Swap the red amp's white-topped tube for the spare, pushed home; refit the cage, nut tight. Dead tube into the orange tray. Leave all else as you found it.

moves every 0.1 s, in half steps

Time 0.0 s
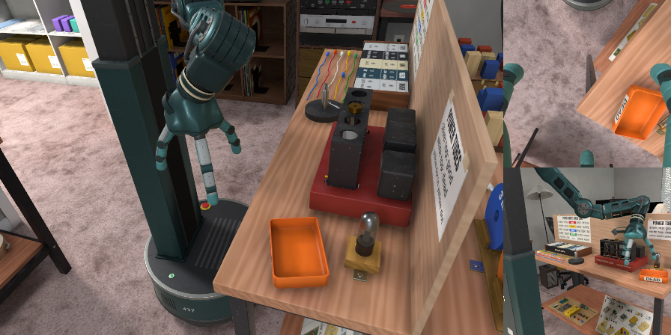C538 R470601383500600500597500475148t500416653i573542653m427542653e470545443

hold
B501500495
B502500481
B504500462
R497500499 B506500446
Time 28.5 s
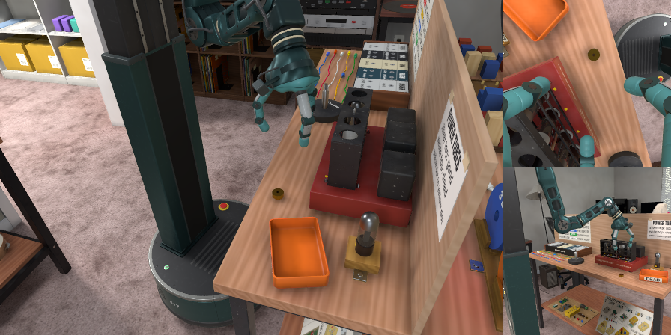C538 R514597410501600500469501595093t500445653i547527653m453527653e469563475

R539472512503504501500
R544476512502506499500
R545482514500506500500
R547486515500506500500
R550490515500504500500
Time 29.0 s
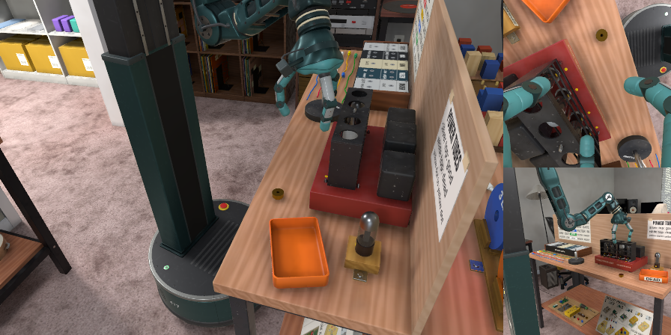C538 R525591414500600500473500596093t500445653i547527653m453527653e476561472

R550492515500504500500
R547492515500506500500
R547492515500506500500
R549492514500506500500
R549492514500506500500
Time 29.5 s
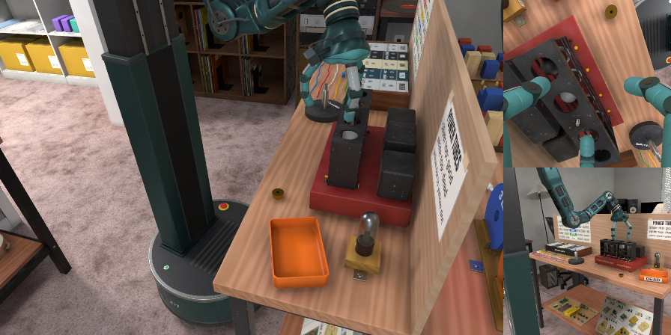C538 R538589418500600500478500598093t500445653i547527653m453527653e485559470

R550492515500506500500
R549494514500504500500
R547498515500504500500
R538506513500504500500
R524518508
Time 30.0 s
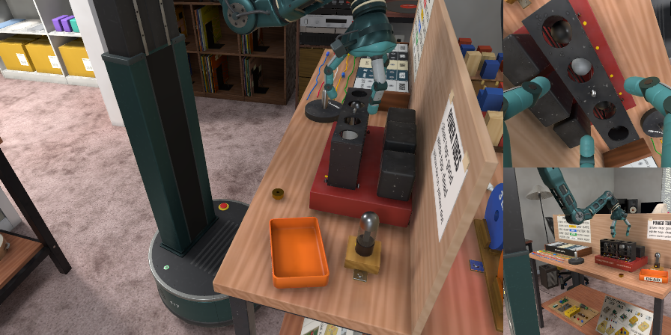C538 R550589421499600500482500598093t500445653i547527653m453527653e493555469

R511518504499502498500
hold
R500502500
hold
hold
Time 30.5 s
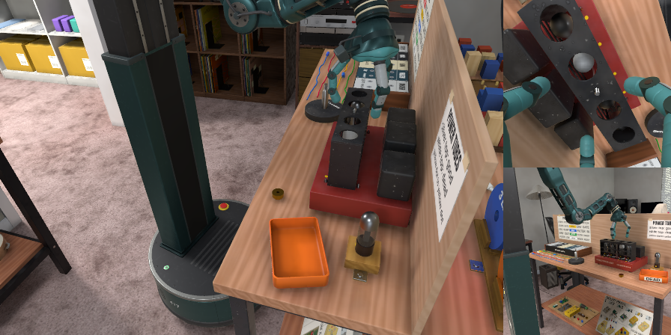C538 R551591422500600500483500599093t500445653i547527653m453527653e494555469

R500506500
R500514500
R499524498
R499532498
R498534501
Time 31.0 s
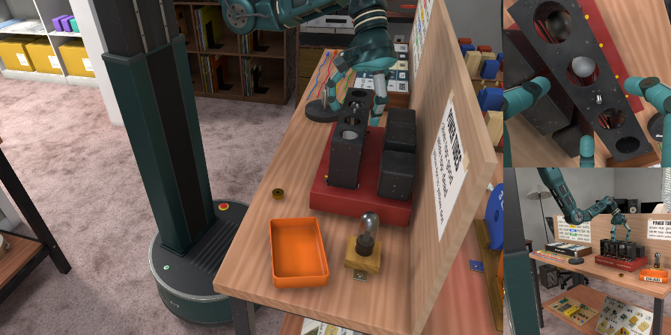C538 R551597422500600500483500599093t500445653i547527653m453527653e493556470

R500528500
R500516500
R500506500
hold
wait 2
Rt500506500i495497500m505497500
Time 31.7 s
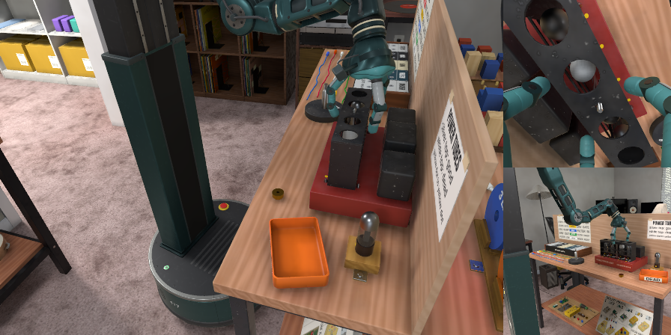C538 R551600422500600500483500599092t500445653i547527653m453527653e492556470

Rt500511500i490494500m510494500
Rt500512500i490494500m510494500
Rt500511500i501501500m510494500
Rt500508498i487493498m511494498
Rt500519494i469482490m525486491
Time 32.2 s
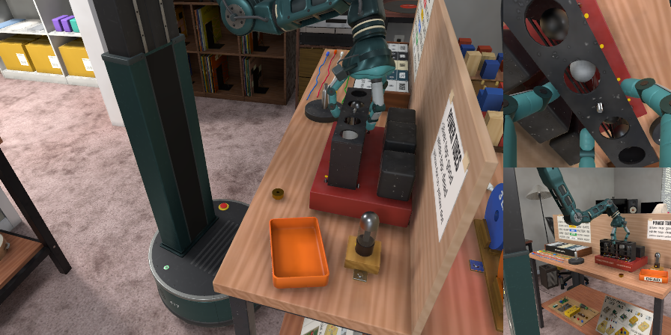C538 R551600422500600500483500599071t500458653i543525653m465520652e492556470

Rt500529489i456475481m536479482
Rt500528489
R500492500
R500484500t500523491m531482484
R500472500
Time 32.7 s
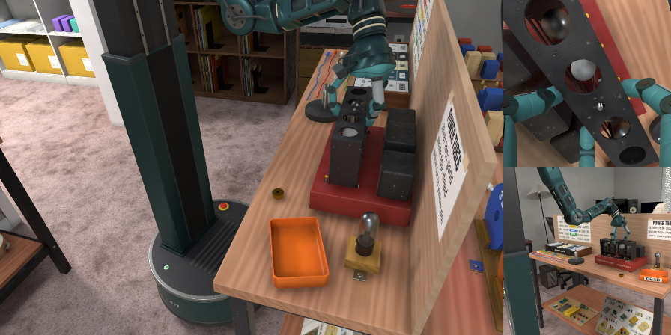C538 R551598422500600500483500599065t500464650i543525653m469518651e492556470

R500462500
R500458500
R500460500
R498472501
R500486500
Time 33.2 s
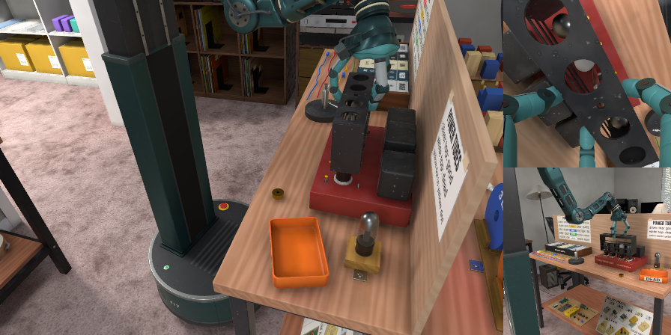C538 R551590422500600500483500599064t500464650i543525653m469518651e494555469

hold
hold
R500494500503500501500
R500482500
R500464500502500504500
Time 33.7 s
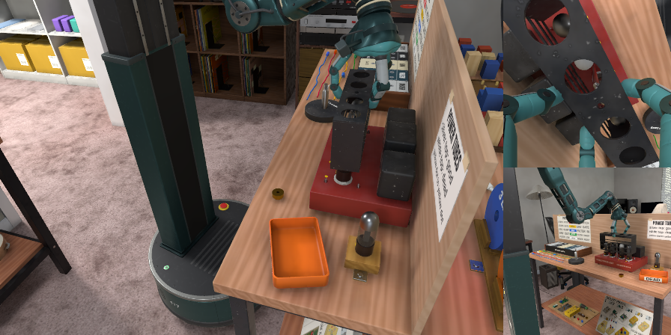C538 R551587422500600501483499599064t500464650i543525653m469518651e495554468

R500434500503500505500
R498410501503500505500
R490402503
R481412507
R465438515
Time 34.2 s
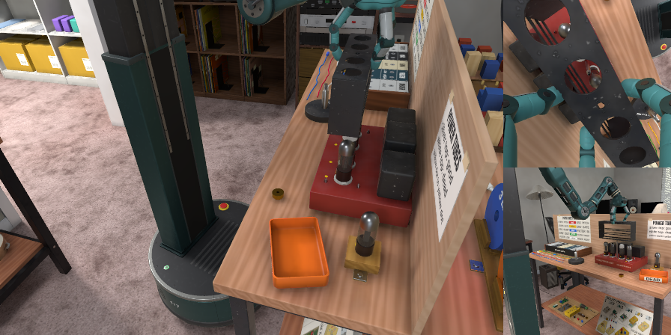C538 R549566423497600502483498599064t500464650i543525653m469518651e502549464

R449466523
R441494534
R443516544
R448540557501502502500
R454558565
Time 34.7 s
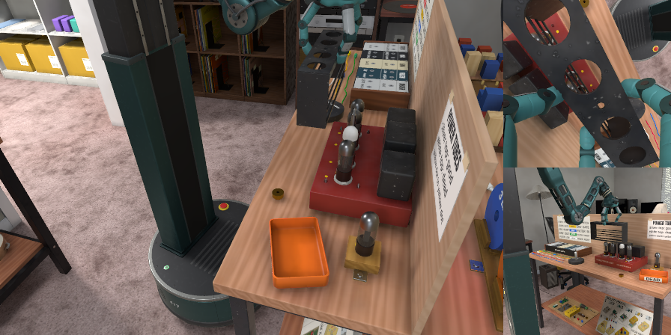C538 R535570434497600502484498599064t500464650i543525653m469518651e493556470

R465574569
R477586567500502500500
R487596560
R493602548
R496606529
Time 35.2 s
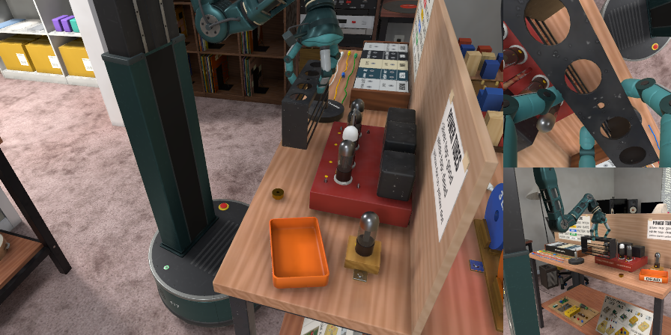C538 R530591448497600502485498599064t500464650i543525653m469518651e474563483

R498604514
R500586504
R501562502
R500540500
R500524500
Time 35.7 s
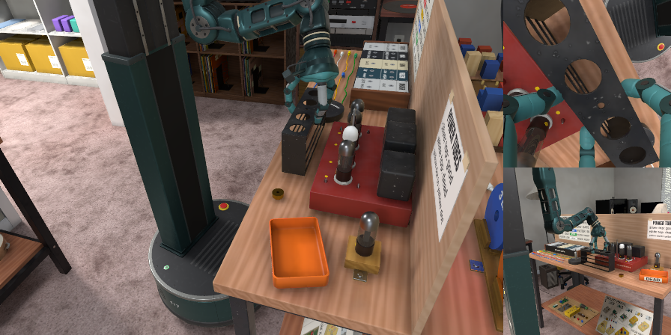C538 R530613450497600502485498599064t500464650i543525653m469518651e467565486

R500516500
R500512500
hold
hold
hold
R498500501t500519493i460477484m527485487
